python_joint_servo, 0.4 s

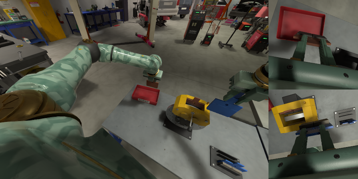R joints 112 30 -101 96 122 -96 87, 519 -118 416, 24 3 -97, 13 -99 1, 28. L joints 95 43 -105 97 81 -79 101, 585 255 287, 50 13 -86, 26 -97 0, 28. Torso joints 418. Base. Camera 106 50 697, 56 43 -71, 61 -79 0
right.servo_j([1.960, 0.516, -1.755, 1.670, 2.138, -1.668, 1.515])
right.gripper.move(0.028)
left.servo_j([1.659, 0.752, -1.831, 1.687, 1.405, -1.383, 1.766])
left.gripper.move(0.028)
torso.move(0.418)
base.move(0.000, 0.000, 0.000)

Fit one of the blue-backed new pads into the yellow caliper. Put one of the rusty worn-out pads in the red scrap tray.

right.servo_j([1.931, 0.277, -1.757, 1.504, 2.120, -1.641, 1.579])
right.gripper.move(0.000)
left.servo_j([1.513, 0.757, -1.846, 1.420, 1.202, -1.086, 1.575])
left.gripper.move(0.000)
